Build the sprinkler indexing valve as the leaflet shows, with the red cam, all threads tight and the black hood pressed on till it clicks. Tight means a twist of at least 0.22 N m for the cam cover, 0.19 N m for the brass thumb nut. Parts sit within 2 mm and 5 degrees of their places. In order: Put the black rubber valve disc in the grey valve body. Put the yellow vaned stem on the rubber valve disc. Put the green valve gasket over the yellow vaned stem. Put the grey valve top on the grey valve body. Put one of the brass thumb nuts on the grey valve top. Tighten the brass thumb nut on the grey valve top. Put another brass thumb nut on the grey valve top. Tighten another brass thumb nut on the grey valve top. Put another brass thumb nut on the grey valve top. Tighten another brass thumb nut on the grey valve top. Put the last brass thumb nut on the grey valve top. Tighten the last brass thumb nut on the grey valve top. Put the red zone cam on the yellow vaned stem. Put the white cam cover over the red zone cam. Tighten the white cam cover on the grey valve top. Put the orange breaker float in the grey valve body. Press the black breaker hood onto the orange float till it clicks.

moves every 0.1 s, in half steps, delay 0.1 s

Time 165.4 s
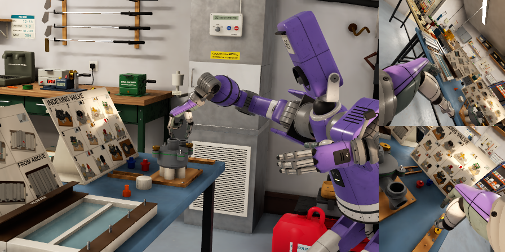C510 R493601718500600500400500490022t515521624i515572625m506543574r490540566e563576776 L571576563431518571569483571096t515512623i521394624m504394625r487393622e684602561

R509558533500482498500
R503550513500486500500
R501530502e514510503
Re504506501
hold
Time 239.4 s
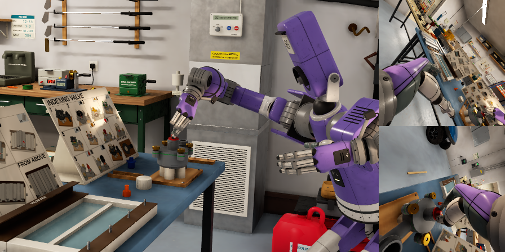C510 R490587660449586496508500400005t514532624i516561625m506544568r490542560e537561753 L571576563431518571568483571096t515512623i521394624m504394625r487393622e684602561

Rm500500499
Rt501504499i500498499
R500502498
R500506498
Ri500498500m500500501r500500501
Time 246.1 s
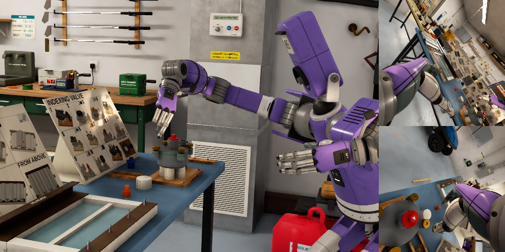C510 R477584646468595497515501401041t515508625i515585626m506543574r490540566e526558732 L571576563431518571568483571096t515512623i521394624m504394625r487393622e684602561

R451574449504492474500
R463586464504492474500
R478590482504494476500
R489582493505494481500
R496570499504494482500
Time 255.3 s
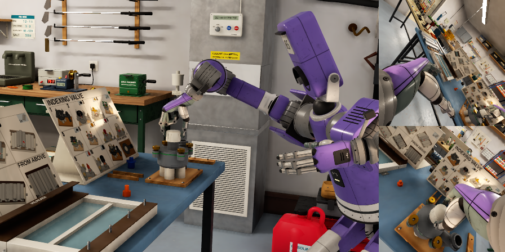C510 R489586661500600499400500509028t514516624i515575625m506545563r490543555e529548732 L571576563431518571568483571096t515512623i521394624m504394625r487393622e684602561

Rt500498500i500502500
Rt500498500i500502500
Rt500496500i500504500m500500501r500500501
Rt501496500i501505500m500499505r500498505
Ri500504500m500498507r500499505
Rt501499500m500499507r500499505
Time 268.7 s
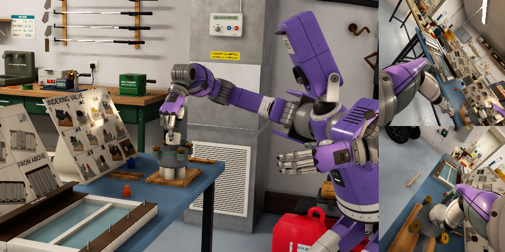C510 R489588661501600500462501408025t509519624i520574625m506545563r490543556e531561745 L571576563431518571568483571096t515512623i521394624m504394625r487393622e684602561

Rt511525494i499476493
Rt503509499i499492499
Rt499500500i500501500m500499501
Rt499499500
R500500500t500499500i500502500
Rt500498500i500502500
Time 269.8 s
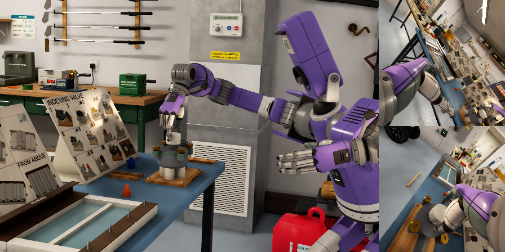C510 R489588660501600500462501408038t513510624i517583626m506543569r490542560e531560745 L571576563431518571568483571096t515512623i521394624m504394625r487393622e684602561

Rt501501500i498499500r500499504
Rt501501500m500501502r500499503
hold
Rm500500501
R500496500
R500472500
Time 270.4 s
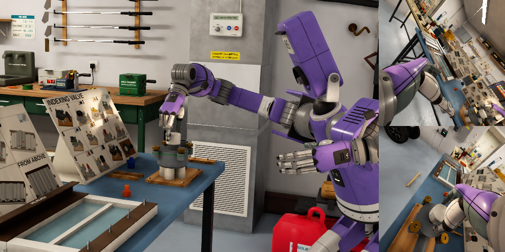C510 R489588661501600500462501408037t515511624i515582626m506544574r490540566e531561745 L571576563431518571568483571096t515512623i521394624m504394625r487393622e684602561

R497446495500500502500
R485438476502496511500
R472454452506490520500e482466446
R459492431507488524500e478476437
R450530418507488524500e474492430
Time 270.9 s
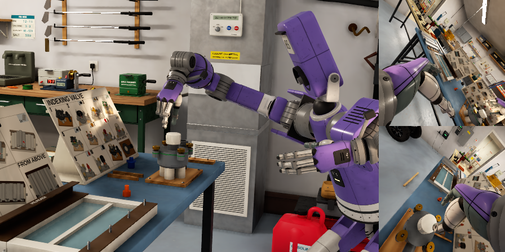C510 R485576654492600502466499406037t515511624i515582626m506543574r490540566e529555738 L571576563431518571568483571096t515512623i521394624m504394625r487393622e684602561

R445552413506486526500
R447556413506486528500
R449558414506488526500
R448558416506488526500
R448560416506488526500e486522421
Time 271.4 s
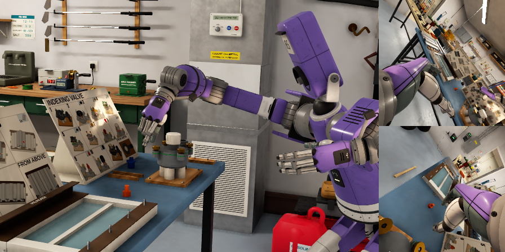C510 R471589632470595506477499403037t515511624i515582626m506543574r490540566e523557719 L571576563431518571568483571096t515512623i521394624m504394625r487393622e684602561

R450564418506488528500e490524422
R457568432504488526500e493534437
R467576447505488524500e495536452
R482572471504490519500
R495562488503492515500
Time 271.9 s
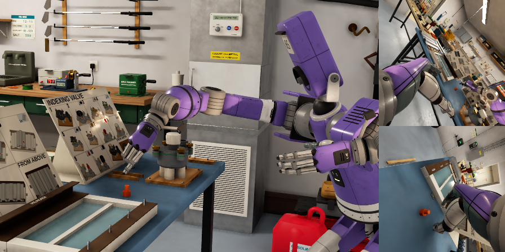C510 R459606614449586507488501401037t515511624i515582626m506543574r490540566e520564700 L571576563431518571568483571096t515512623i521394624m504394625r487393622e684602561

R500536498500496508500
R500512500
hold
hold
R500514500t500502500i500498500
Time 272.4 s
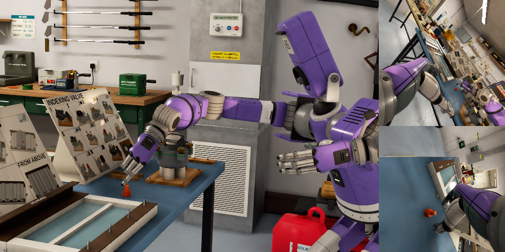C510 R459612613445583506490500400037t515511624i515582626m506543574r490540566e520568700 L571576563431518571568483571096t515512623i521394624m504394625r487393622e684602561

R500526500500500502500t500508500i500492500
R500530500t500512500i500488500
R500522500t500511500i500488500
R500514500t500505500i500494500
Rt500503500i500497500
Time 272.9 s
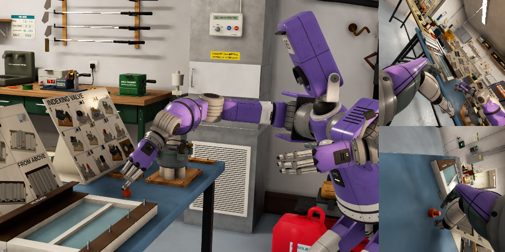C510 R458616613444582505490500400019t515523624i515570626m506543574r490540566e519570700 L571576563431518571568483571096t515512623i521394624m504394625r487393622e684602561

Rt500499500i500497500
Rt500506499i501491498m500500499r500500499
Rt500502500i500496500m500501500r500500501
Rt500505500i500495500m500500501
Rt500503500m500500501r500500501
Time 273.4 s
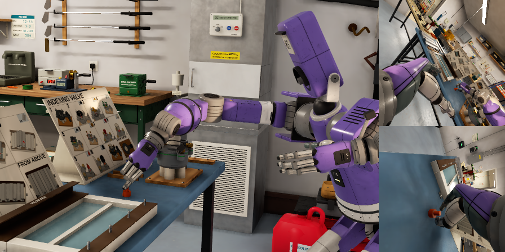C510 R458617613444582505490499400012t515526624i515564625m506544574r490540566e519570700 L571576563431518571568483571096t515512623i521394624m504394625r487393622e684602561

Rt500504500i501495500
Rt500504500i501495500
Rt500504500i501495500
Rt500504500i500497500
Rt500505500
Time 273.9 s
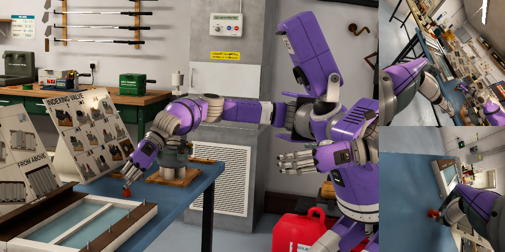C510 R458616613444582505490500400004t515532624i516557626m506543575r490540566e519570700 L571576563431518571568483571096t515512623i521394624m504394625r487393622e684602561

Rt500503499i500495498m500500499r500500499
Rt501507498i502491497m500500497r500500497
Rt501507497i502490496
Rt501509497i501491497m500500497r500500497
Rm500500497r500500497
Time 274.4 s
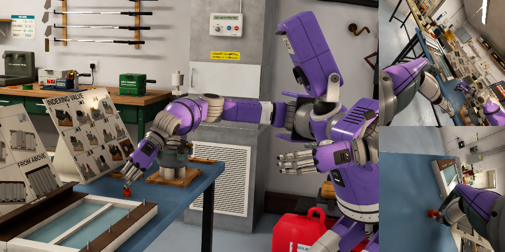C510 R458616613444582505490500400002t515533624i517555625m506544572r490540564e519570700 L571576563431518571568483571096t515512623i521394624m504394625r487393622e684602561

Rm500500497
Rm500500497r500500497
R501506502
R501482502m500500497r500501497
R501452502
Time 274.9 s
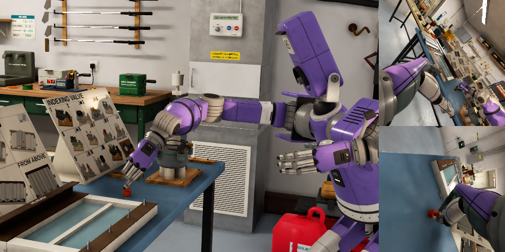C510 R458616613444583505490500400002t515533624i516555625m507544568r490540559e519570700 L571576563431518571568483571096t515512623i521394624m504394625r487393622e684602561

R500412500498498500500m500500497r500501498e504458501
R501398502500498500500e508450500
R503386505500496500500m500501497r500501498e510448500
R507390512500496500500e508454502
R519406533500496500500e509456531
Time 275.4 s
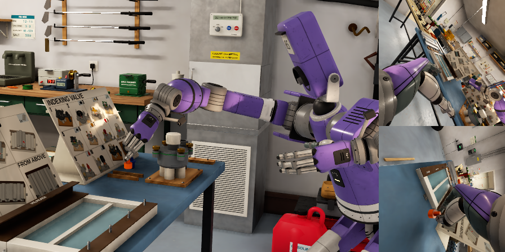C510 R459593614444583504493500400002t515533624i516555625m507545564r490542556e521560701 L571576563431518571569483571096t515512623i521394624m504394625r487393622e684602561

R531418559500496500500e509464564
R542444582500494498500e511476591
R548470592500494498500
R551484597500496498500
R552488599500496498500
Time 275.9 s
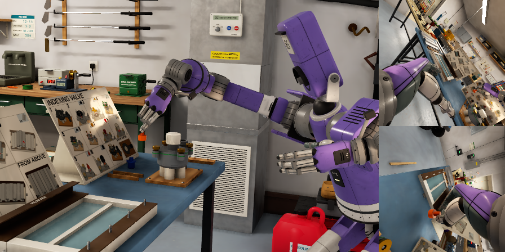C510 R469577632444583501497499400002t515533624i516555625m507545563r490542556e524553718 L571576563431518571569483571096t515512623i521394624m504394625r487393622e684602561

R554488599500496498500
R554488599500494498500
R554488599502494499500e544514593
R554486599502496499500e549514588
R553488597500496498500
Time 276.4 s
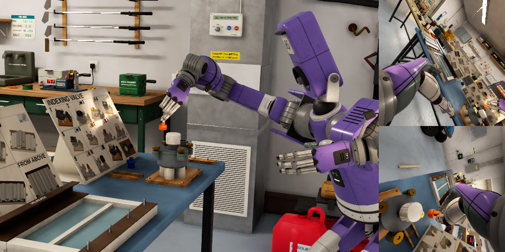C510 R483573658443582499502500400002t515533624i516555625m507545563r490542556e532556744 L571576563431518571569483571096t515512623i521394624m504394625r487393622e684602561

R554490599500494498500
R551504597500494498500
R548522590500496498500
R534550564500496498500
R520568538
